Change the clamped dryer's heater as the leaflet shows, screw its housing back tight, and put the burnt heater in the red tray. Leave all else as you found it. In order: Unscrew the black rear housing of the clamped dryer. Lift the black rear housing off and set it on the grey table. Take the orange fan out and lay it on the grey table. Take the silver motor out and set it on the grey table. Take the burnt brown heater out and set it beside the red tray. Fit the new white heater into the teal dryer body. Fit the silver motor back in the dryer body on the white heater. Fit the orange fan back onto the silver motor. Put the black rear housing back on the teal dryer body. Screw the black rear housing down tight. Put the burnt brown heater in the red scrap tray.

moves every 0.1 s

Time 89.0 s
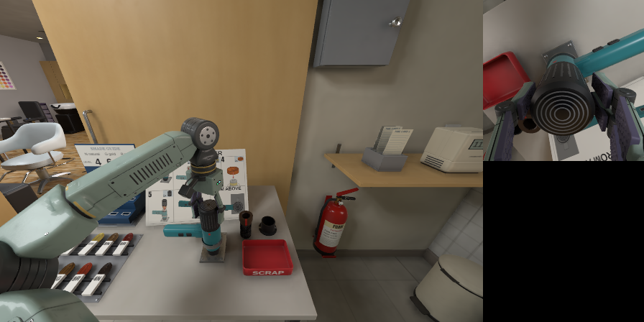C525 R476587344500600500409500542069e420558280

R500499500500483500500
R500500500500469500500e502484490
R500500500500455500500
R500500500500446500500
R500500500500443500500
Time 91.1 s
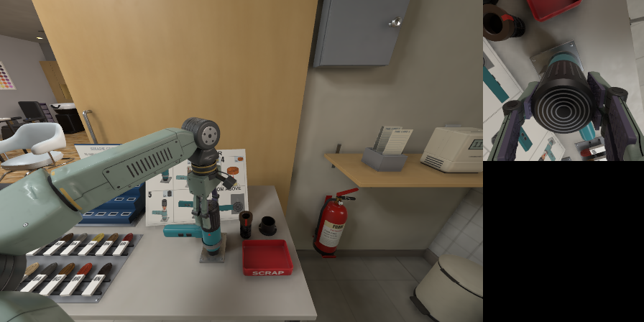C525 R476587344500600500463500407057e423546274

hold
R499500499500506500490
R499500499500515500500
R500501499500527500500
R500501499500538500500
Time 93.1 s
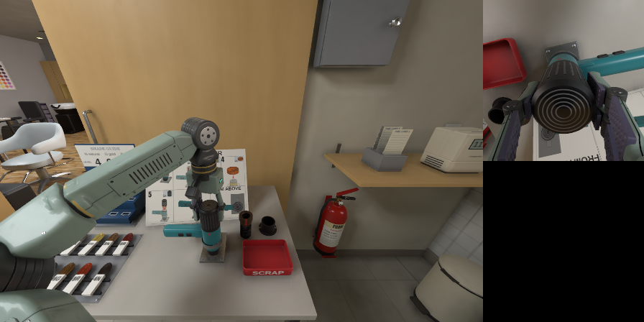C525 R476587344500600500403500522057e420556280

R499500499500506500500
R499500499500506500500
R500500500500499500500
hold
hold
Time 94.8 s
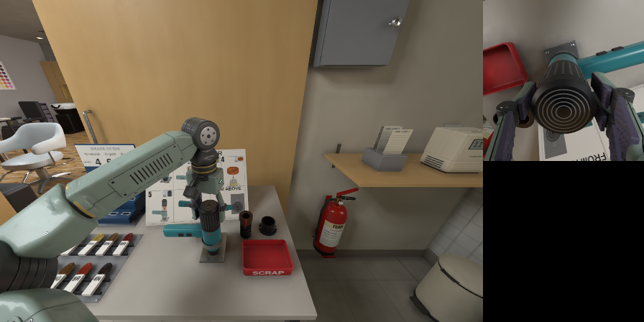C525 R477587344500600500404500529068e420557280

hold
R500498500500500500506
R500487500
R500473500501499500500
R502460501505495501500
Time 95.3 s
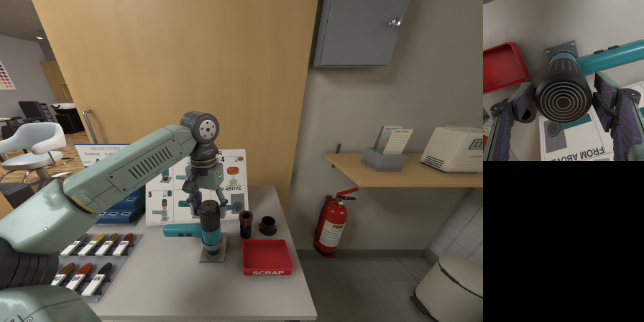C525 R477581344501600501404500528074e421555280

R505453503509491502494
R513454505512489503500e514468494
R521463508512489502500e516469497
R530483512512489501500
R536502515512489500500
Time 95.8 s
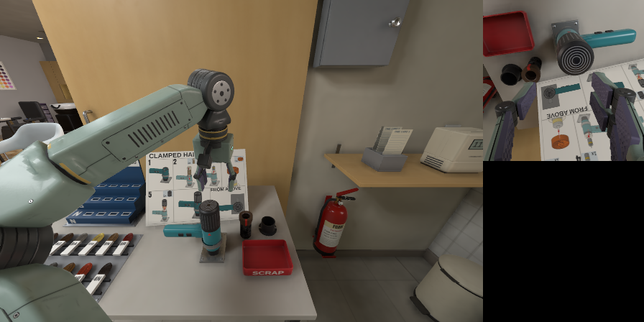C525 R485562347495598519401493510068e428541279

R538521515513489500500e508500514
R536532514514489500500e503513521
R531542512515488499500e498526526
R526546510516488498500e498524522
R520547508515489497500
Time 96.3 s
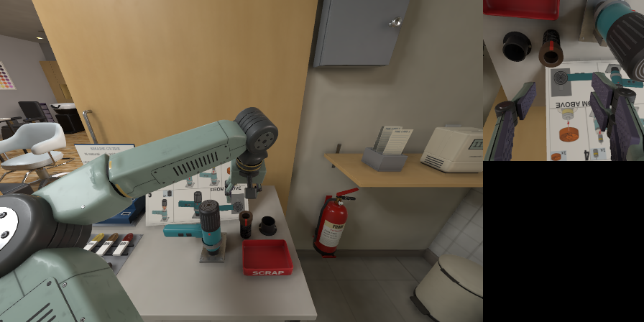C525 R502579354489590541401494487068e430546289

R514544505514491497500e497518510
R507535503510493498500e496525513
R503526501507495498500e497521510
R501513501e498510504
hold
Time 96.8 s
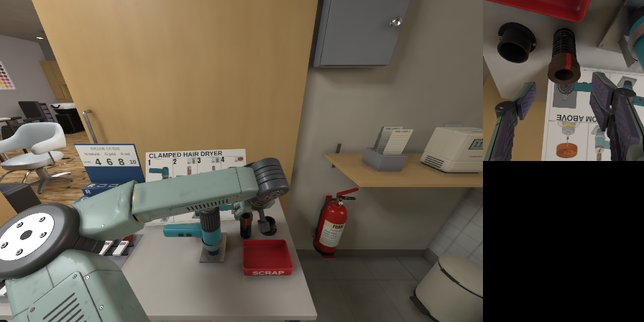C525 R506595356486583555403500475068e429555294

R500500500500500500500
hold
hold
R498508504
R496517509
R495523512
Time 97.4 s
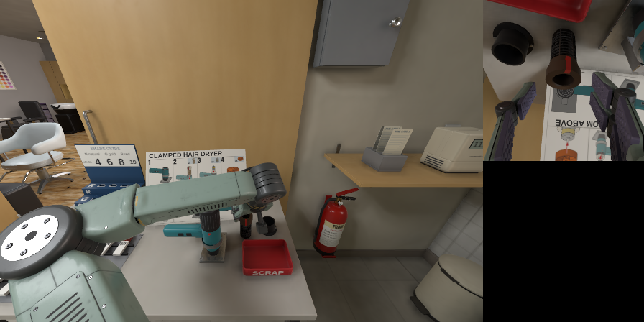C525 R505600358486583554403500475068e429556294

R496522513500501500490
R497518511
R498513508
R498506504
R499502501
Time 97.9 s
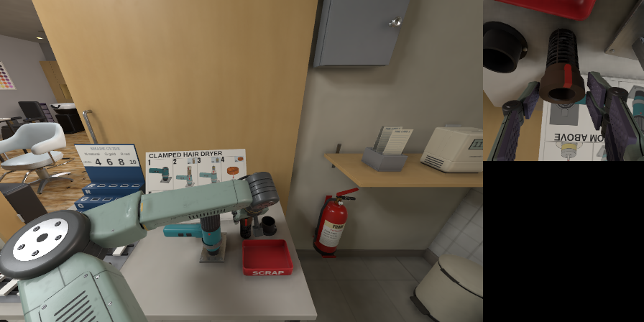C525 R503607362487583555403500476058e428560296

hold
R500500500500500501484
hold
hold
hold
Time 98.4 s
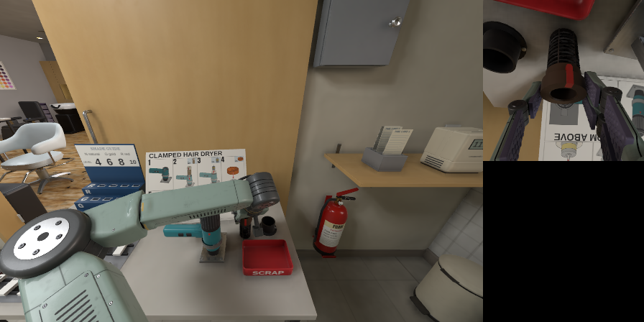C525 R503607362486583555403499476049e428560296

hold
hold
R500500500500500500492
hold
hold
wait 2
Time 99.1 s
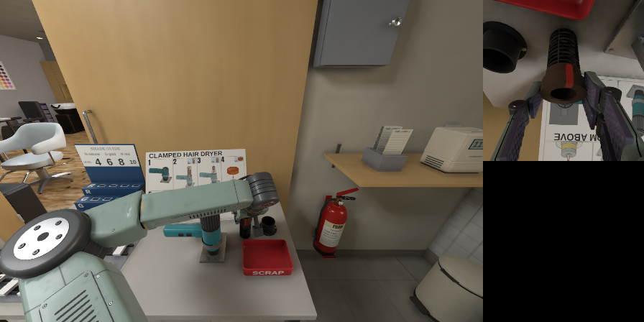C525 R503607362486583555403499476049e428560296

R501488499
R503475496
R507465488
R513463479e507482499
R520473469
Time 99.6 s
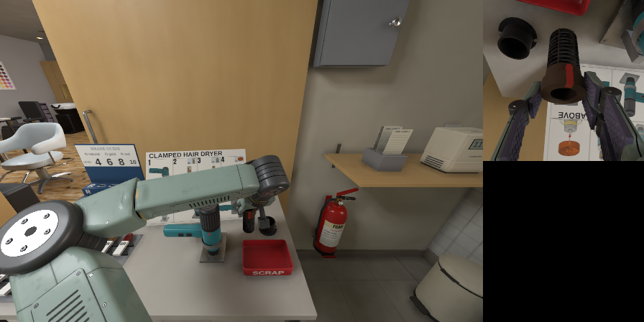C525 R507592356486582555403500476049e430554295

R526485462
R526499460
R524508463
R517513473
R511514483
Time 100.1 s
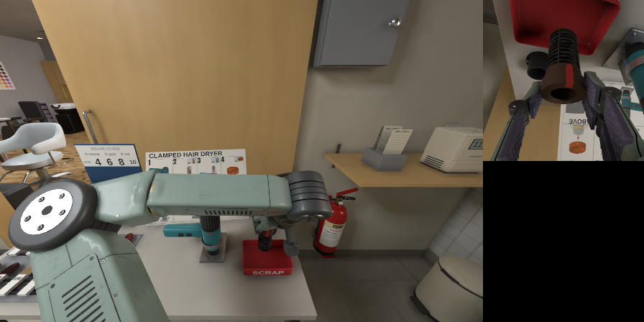C525 R519594339486582555403499476049e437546298

R505509492
R501503498500500499500
R500500500
hold
R500501500
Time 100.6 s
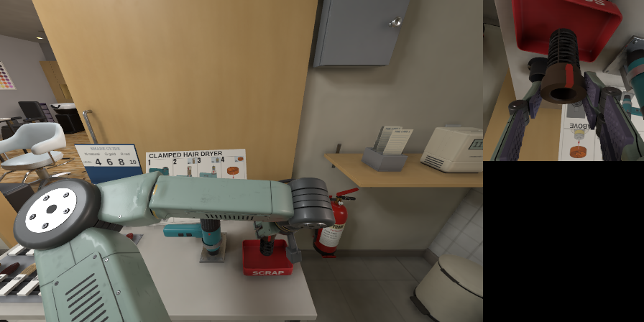C525 R520595338486582555403500476049e438546299

R500509500
R500517500
R500521500
R500520499
R499514499
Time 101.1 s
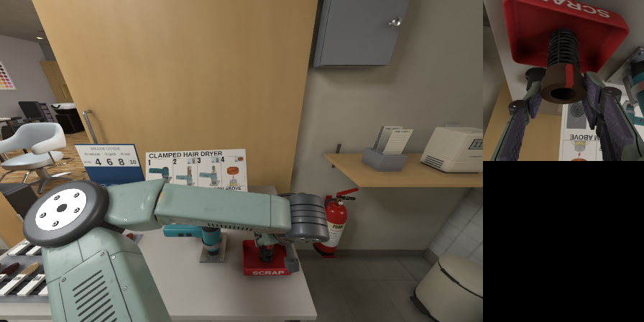C525 R519604338486582555403500475049e438548300

R500509500
R500505500
hold
hold
hold
R500501500499500500510
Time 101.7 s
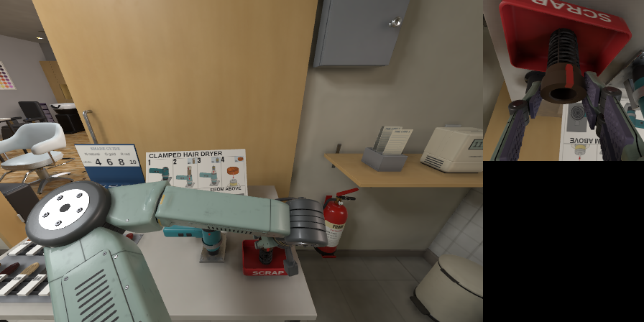C525 R519606338486582555403500476049e438549301

R500501500499500500508
hold
hold
R500495497500500500511
R502486492
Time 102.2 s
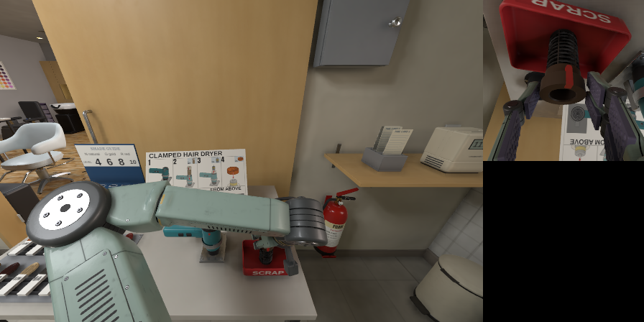C525 R519605337486583554403500476057e438549301

R503474486500500500525e503491497
R504464483e505488496
R504460483500500500527e506485494
R504460485e506485494
R503465489500500500524
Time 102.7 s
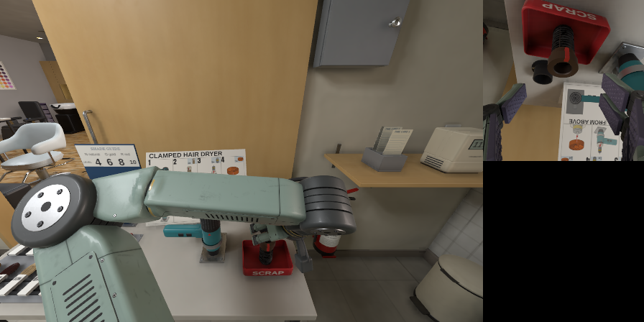C525 R521588329487583555403500476095e439543298

R502474493
R501485497
hold
hold
R500500500
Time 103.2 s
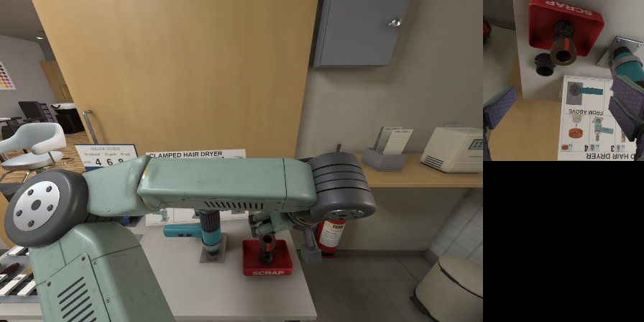C525 R522581328487583555403500476110e440540297

hold
hold
hold
hold
hold
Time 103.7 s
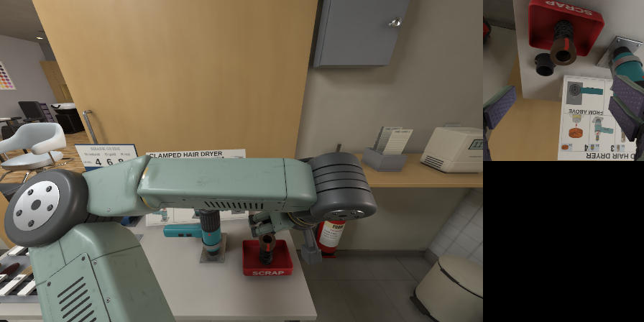C525 R522580327486583555403500476110e441540297

hold
hold
hold
hold
hold
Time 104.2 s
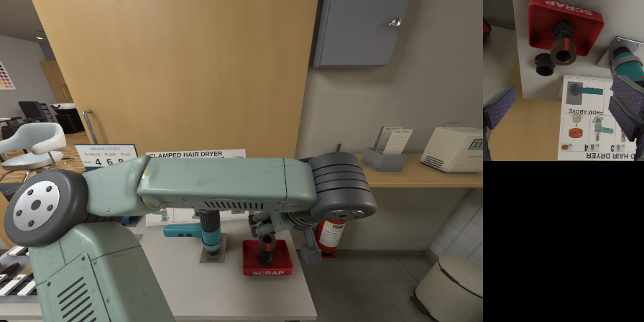C525 R522580327486583555403500476110e441540297

done
